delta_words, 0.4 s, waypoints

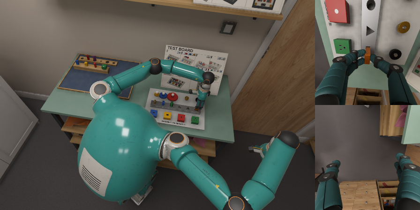R 488 811 292, 0 100 0, 17 0 98, 126, tips 0 -75 146, 12 74 147, -12 74 147. L 311 939 711, 0 100 -4, 15 4 99, 7, tips 0 12 145, 12 -12 147, -12 -12 147. Base. Camera 1824, 4 80 60, 100 -5 0

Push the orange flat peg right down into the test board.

R right 0i500500500m500500500 L down 10 near 1 tipaway 0 close 7t500487494i500510496m500510496 B500500500
